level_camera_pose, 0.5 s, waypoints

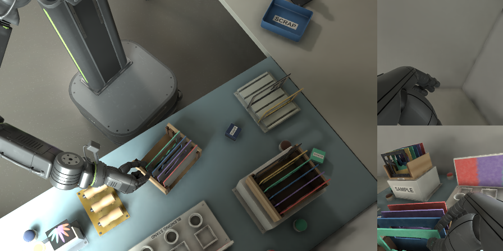R -122 931 233, 58 59 56, 68 3 -74, 2, tips 13 28 104, 13 50 105, 6 36 59, -8 34 52, -18 33 47. L 216 616 662, 46 50 -73, -85 2 -52, 81, tips 13 10 103, 18 -89 104, 3 -89 105, -11 -90 102, -24 -88 86. Base. Camera 1030, -1 94 35, 100 1 0
R469733308558559556568503426002t500500500i500500500m500500500r500500500l500500500 L554654416546550427415502448081t500500500i500500500m500500500r500500500l500500500 B500500500

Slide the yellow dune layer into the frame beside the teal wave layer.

R467729306558559556568503426003i500501500m500500503r500499502l501499503
